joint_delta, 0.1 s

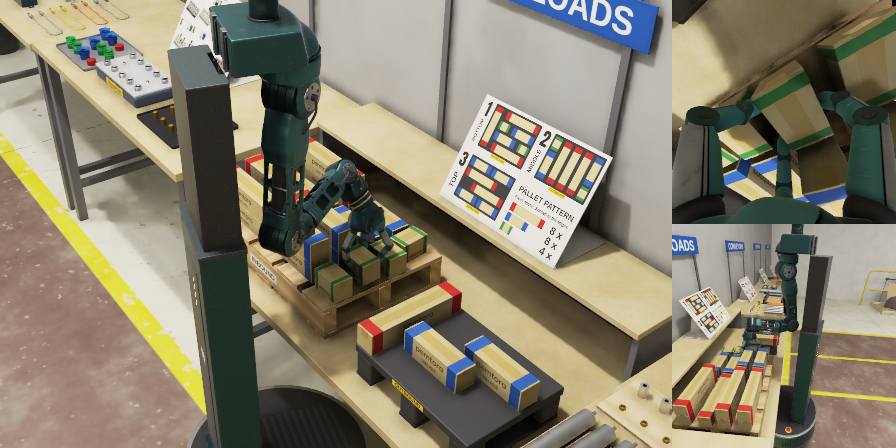R joints -39 -16 119 -40 -96 -104, 290 79 173, 0 0 -100, -72 69 0, 65, tips 0 -36 151, 43 25 152, -31 18 151. Torso joints 720. Base. Camera -377 -1626 1520, 27 78 -56, 94 -33 -1

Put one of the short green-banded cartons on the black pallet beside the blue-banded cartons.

R499513571491435445485t500510498i473485493m514492495 B500500500
